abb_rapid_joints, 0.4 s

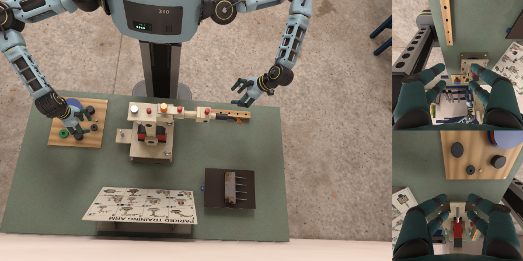R joints 69 72 -97 105 -88 57 28, 409 -282 187, -1 28 -96, -100 -2 0, 36, tips 19 -26 131, 19 26 131, -19 26 131, -19 -26 131. L joints 45 117 -70 127 -52 60 -5, 276 352 320, 0 -50 -86, 100 0 0, 44, tips 18 31 131, 19 -30 131, -19 -31 131, -19 30 131. Torso joints 813. Base. Camera 797 96 1325, -33 9 -94, -5 99 11
T_ROB_R: MoveAbsJ [69.0,71.9,-97.2,105.3,-88.5,57.1,28.2], vmax, fine, tool0;
T_ROB_R: g_MoveTo 36.0;
T_ROB_R: Set_thumb [18.7,-26.2,131.2];
T_ROB_R: Set_index [18.6,26.0,131.0];
T_ROB_R: Set_middle [-18.6,26.0,131.1];
T_ROB_R: Set_ring [-18.6,-25.6,131.3];
T_ROB_L: MoveAbsJ [45.3,117.3,-69.9,126.7,-52.0,60.0,-5.2], vmax, fine, tool0;
T_ROB_L: g_MoveTo 44.4;
T_ROB_L: Set_thumb [18.4,30.6,130.8];
T_ROB_L: Set_index [18.6,-30.0,130.8];
T_ROB_L: Set_middle [-18.6,-30.5,130.5];
T_ROB_L: Set_ring [-18.6,30.1,130.6];
Set_torso [813.2];
Set_base [0.0,0.0,0.0];

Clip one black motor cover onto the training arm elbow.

T_ROB_R: MoveAbsJ [58.5,65.4,-99.9,86.2,-87.5,46.5,15.6], vmax, fine, tool0;
T_ROB_R: g_MoveTo 35.6;
T_ROB_R: Set_thumb [18.7,-25.5,131.5];
T_ROB_R: Set_index [18.6,25.8,131.0];
T_ROB_R: Set_middle [-18.6,26.5,130.9];
T_ROB_R: Set_ring [-18.6,-26.5,131.1];
T_ROB_L: g_MoveTo 44.8;
T_ROB_L: Set_thumb [18.4,30.4,130.7];
T_ROB_L: Set_index [18.6,-30.4,130.8];
T_ROB_L: Set_middle [-18.6,-30.8,130.6];
T_ROB_L: Set_ring [-18.6,30.4,130.6];
Set_base [-0.1,0.0,0.0];
